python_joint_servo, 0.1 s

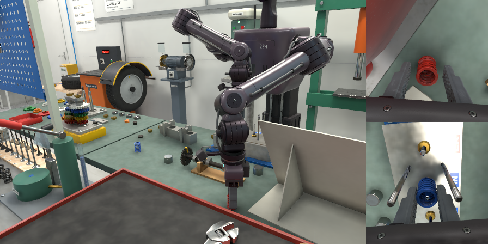R joints 118 3 -109 119 -62 16 105, 309 42 984, 0 0 -100, -98 -18 0, 26. L joints 95 22 -125 51 -65 24 -104, 631 261 891, 0 0 -100, -74 -68 0, 45. Torso joints 756. Base. Camera 1169 679 1360, -62 -71 -32, -74 67 -5
right.servo_j([2.054, 0.046, -1.903, 2.070, -1.075, 0.275, 1.837])
right.gripper.move(0.026)
left.servo_j([1.659, 0.378, -2.189, 0.890, -1.140, 0.419, -1.818])
left.gripper.move(0.045)
torso.move(0.756)
base.move(0.000, 0.000, 0.000)

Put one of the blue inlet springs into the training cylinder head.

right.servo_j([2.041, 0.041, -1.914, 2.066, -1.069, 0.258, 1.835])
right.gripper.move(0.000)
